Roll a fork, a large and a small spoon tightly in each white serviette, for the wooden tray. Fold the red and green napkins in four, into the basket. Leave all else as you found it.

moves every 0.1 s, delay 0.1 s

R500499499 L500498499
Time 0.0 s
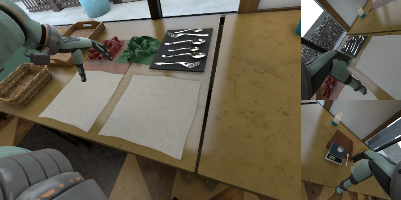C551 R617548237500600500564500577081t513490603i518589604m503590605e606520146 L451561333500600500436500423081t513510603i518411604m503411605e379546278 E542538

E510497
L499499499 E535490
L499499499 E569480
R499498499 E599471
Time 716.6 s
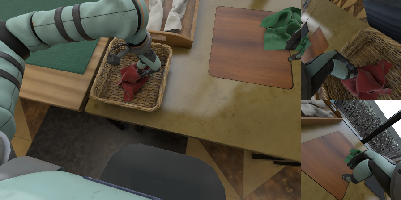C569 R596589318500600500523501597025t513520604i518558605m503558605e634563236 L493603313462592507409461515000t512472605i519462604m503459605e417561309 E514554

L492478501499502494500
L492479500499502493500
L492479500498501493500
L493479501498501493500
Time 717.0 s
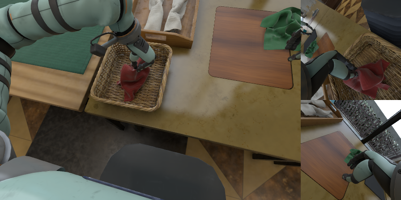C569 R596589318500600500523500597025t513520604i518558605m503558605e634563236 L490594313471596505406471518000t512472605i519462604m503459605e411557307 E514554

L494479501499501494500
L495479501499501495500
L495479500499501495500
L496479500499501494500
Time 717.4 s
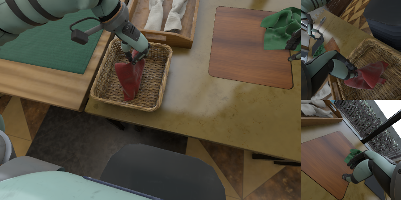C569 R596589318500600500523500597025t513520604i518558605m503558605e634563236 L488585314480598504404480519000t512472605i519461604m503459605e406553304 E514554

L495479500498502494500
L495479500498502495500e495498497
L495479500499501495500
L496479501499501495500
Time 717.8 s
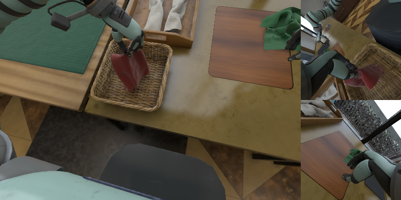C569 R596589318500600500523501597025t513520604i518558605m503558605e634563236 L487576314489599503403488522000t512472605i519461604m503459605e403551302 E514554

L498480501499500496500
L501481500499499496500
L503480499499499497500
L503480500499499497500
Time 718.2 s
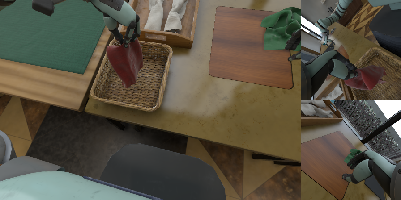C569 R596588318500600500523500597025t513520604i518558605m503558605e634563236 L487568315494600501403494522000t512471605i519461604m503459605e402547302 E514554

L502480500500499497500
L502481500500498497500
L502481500499498497500
L504482499499499498500
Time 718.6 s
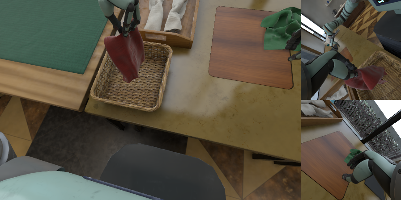C569 R596588318500600500523500597025t513520604i518558605m503558605e634563236 L489560315499600500402499519000t512471605i519461604m503459605e403544303 E514554

L512488500500496500500
L521494501500493501500
L525497501500492502500
L525498501501492502500
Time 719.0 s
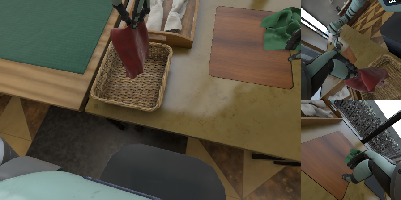C569 R596589318500600500523500597025t513520604i518558605m503558605e634563236 L496557316497600500401497511000t512471605i519461604m503459605e409541307 E514554

L525497501501492502500
L524497501500492502500
L524498501500492502500
L525498501501491501500
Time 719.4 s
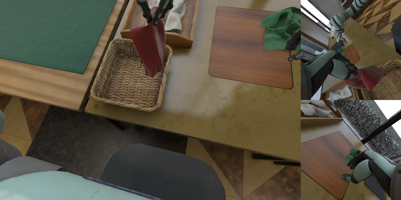C569 R596588318500600500523500597025t513520604i518558605m503558605e634563236 L507556317493600499400493499000t512471605i519461604m503459605e420538313 E514554

L525497500501491501500
L523498500500492502500
L520502502500492502500
L518506502500491502500
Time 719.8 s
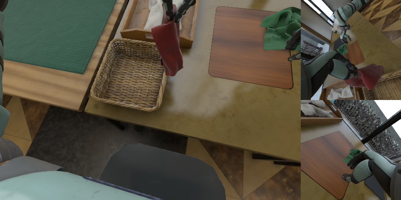C569 R596589318500600500523500597025t513520604i518558605m503558605e634563236 L518557318490599498402490486000t511471605i519461604m503459605e430534316 E514554

L516507502500491501500
L516507502500491501500t503482494
L516507502500491502500
L516508502500491502500e520503503
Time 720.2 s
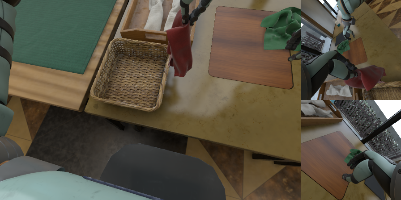C569 R596589318500600500523500597025t513520604i518558605m503558605e634563236 L525561319487599496405487472000t511471605i519461604m503459605e438533317 E514554

L516507502500491502500
L516508502500491502500i498508496
L516507502500491501500
L514506502500492501500
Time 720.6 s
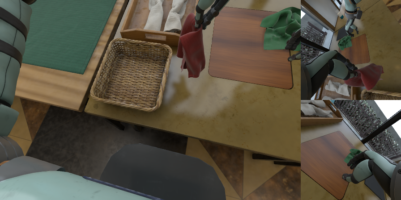C569 R596589318500600500523500597025t513520604i518558605m503558605e634563236 L533565321485599493410484459000t511471605i520463604m503459605e446533318 E514554

L508504500500495501500m501505497
L502500499
hold
hold
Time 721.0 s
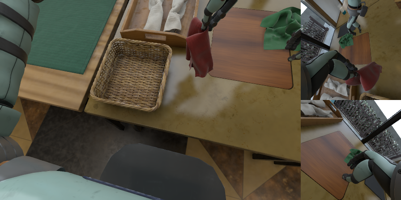C569 R596589318500600500523500597025t513520604i518558605m503558605e633563236 L535566321484598492412482455000t510471605i519463604m504459605e449532318 E514554

hold
hold
L498498499
hold
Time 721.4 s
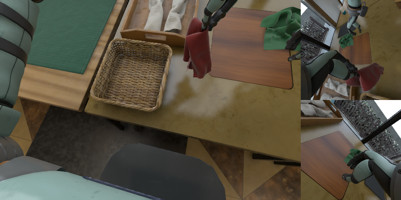C569 R596589318499600500523500597025t513520604i518558605m503558605e633563236 L535566321484598492412483456000t510471605i519463604m504459605e449532318 E514554

hold
hold
hold
E493496
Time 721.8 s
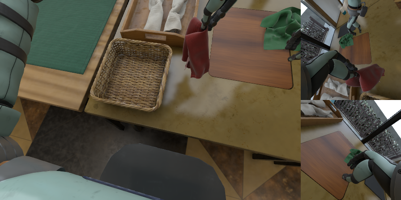C569 R596589318500600500523500597025t513520604i518558605m503558605e634563236 L535566321484598492412483456000t510471605i519463604m504459605e448532318 E514554

E473486
E448474
E434467
E441471
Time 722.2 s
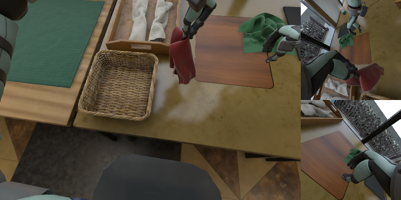C565 R581589330500600500507500600025t513520604i518558605m503558605e631563256 L520567323486598490421483442000t510471605i519463604m504459605e435533306 E504549

hold
hold
hold
hold
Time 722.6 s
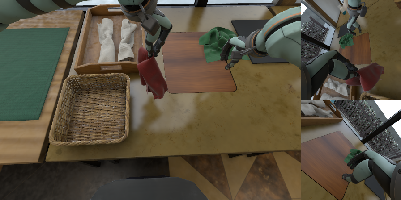C561 R568590337500600499495500600025t513520604i518558605m503558605e627564270 L509567323487598488428483432000t510471605i519463604m504459605e426534295 E497546

hold
L499499499
hold
hold
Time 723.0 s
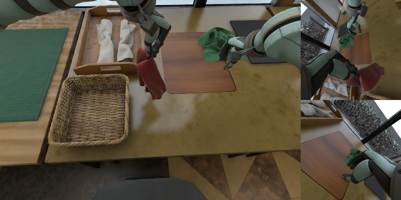C561 R568590337500600499494500600025t513520604i518558605m503558605e627564270 L508568323487598488429483432000t510471605i519463604m504459605e426534295 E497546

hold
hold
hold
hold
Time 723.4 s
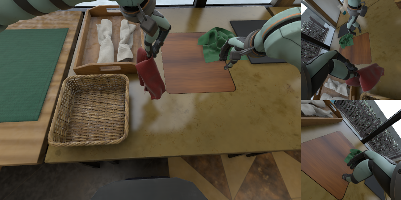C561 R568590337500600499494500600025t513520604i518558605m503558605e627564270 L508568323487598488429483432000t510471605i519463604m504459605e426534295 E497546

hold
hold
hold
hold
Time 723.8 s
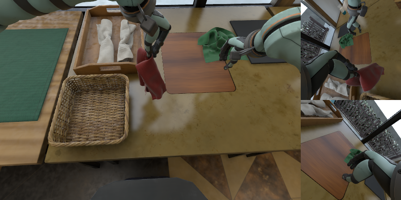C561 R568590337500600500494500600025t513520604i518558605m503558605e627564270 L508568323487598488429483432000t510471605i519463604m504459605e426534295 E497546

hold
hold
hold
hold
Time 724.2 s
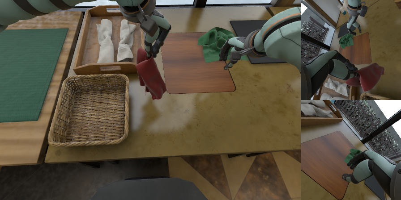C561 R568590337500600499494500600025t513520604i518558605m503558605e627564270 L508568323487598488429483432000t510471605i519463604m504459605e426534295 E497546

hold
R495492493501493498500t500501500i500501500 L499500502497497502500
R491487488502486496500i500499500m500499500 L500501505495494504500
R490485486502484496500 L501501505494493505500
R490484486502484496500 L501502505494493505500
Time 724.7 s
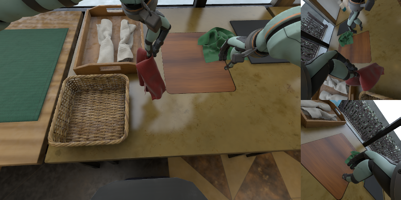C561 R566587334503600502481499598024t513521604i518558605m503558605e628562269 L509568324484597482433476429000t510471605i519463604m504459605e430532296 E497546

R490484486501484495500 L500502505494493505500
R490484487501484495500 L500502506494493505500
R490485487502484496500 L500502506494493505500
R490485486502484496500 L500502505494494505500
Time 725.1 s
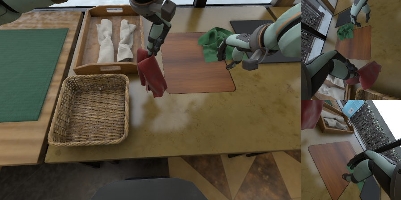C561 R562581329510599506458499591024t513521604i518557605m503557605e629558269 L509570327479593470444464426000t510471605i519463604m504460605e436529297 E497546

R490485486501484496500e499498503 L500502505494494506500
R490485486501484496500 L501502505494493505500
R487489487502486496500 L500502505495494504500
R484492487503488497500 L499502504496495503500
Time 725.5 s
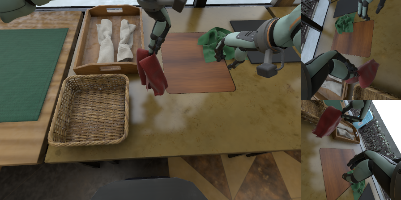C561 R558575323514598511437500578024t513521604i518557605m503557605e628556270 L509571329475588459454452425000t510471605i519463604m504460605e443528297 E497546

R483493487504489498500 L499502503496495502500
R482494487504489498500 L500501503496495502500
R482494487503488497500 L500501503496495502500
R483494487503488497500 L500502503496495502500
